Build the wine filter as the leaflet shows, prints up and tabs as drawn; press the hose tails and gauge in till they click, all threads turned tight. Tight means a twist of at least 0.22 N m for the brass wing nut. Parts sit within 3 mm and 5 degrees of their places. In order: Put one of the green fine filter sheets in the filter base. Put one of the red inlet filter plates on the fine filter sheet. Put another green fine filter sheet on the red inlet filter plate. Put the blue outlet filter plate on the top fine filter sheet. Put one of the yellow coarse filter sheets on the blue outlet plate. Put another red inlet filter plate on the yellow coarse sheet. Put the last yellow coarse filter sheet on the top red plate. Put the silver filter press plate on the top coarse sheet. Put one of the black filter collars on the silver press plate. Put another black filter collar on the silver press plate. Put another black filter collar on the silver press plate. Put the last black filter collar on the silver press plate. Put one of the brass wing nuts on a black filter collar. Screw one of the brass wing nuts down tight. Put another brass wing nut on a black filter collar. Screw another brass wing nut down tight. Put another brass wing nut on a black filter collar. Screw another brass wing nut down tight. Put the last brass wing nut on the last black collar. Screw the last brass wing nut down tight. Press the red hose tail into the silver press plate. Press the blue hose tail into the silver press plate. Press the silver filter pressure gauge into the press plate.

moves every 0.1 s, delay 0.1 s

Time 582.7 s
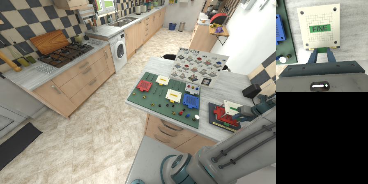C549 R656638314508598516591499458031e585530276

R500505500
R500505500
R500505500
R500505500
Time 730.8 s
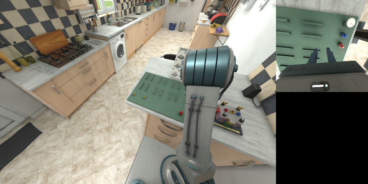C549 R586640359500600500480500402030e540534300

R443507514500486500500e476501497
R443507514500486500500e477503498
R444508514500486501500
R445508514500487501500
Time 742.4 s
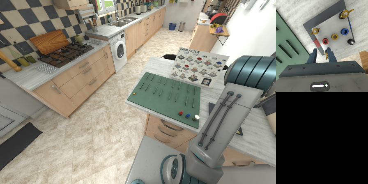C549 R650639330500600500569500428034e579539299

R491499483500492500500
R487500484500492500500
R486500486500492500500
R484500491500492500500
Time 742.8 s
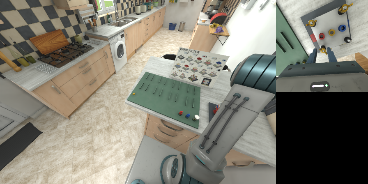C549 R646639324500600500577500436035e577535294

R483500498500492500500
R483500504499492500500
R485500508499492500500
R490500513500492500500
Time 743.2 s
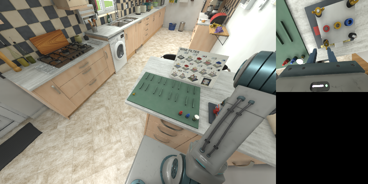C549 R640639323500600500583500445035e573532292

R496500515500492500500
R503500515500492500500
R507500515500492500500
R509500514501492500500
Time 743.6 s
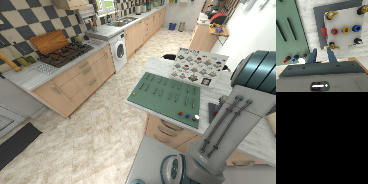C549 R639639329500600500589500454035e574534294

R512500512501491500500
R514500504500491500500
R516500497500492500500
R515500492500492500500
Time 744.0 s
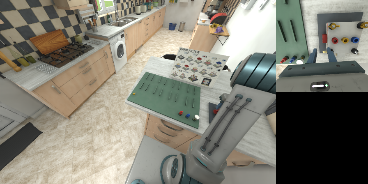C549 R644639332500600500594500465034e578536295

R513500488500492500500
R507500484500492500500
R500500481500492500500e498494492
R496500479500492500500
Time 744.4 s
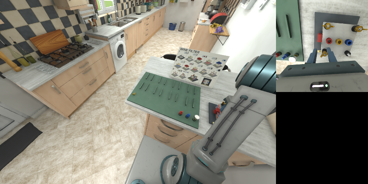C549 R647639327500600500597500476034e580535293

R495500479500492500500
R491500483500492500500
R487500490500492500500
R483500496500492500500
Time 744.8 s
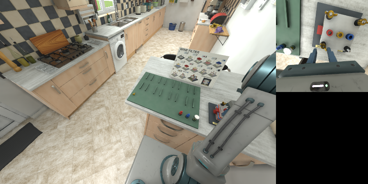C549 R645640320500600501599500487035e578532289

R482500500499492500500
R485500506499492500500
R490500512500492500500
R495501516500492500500
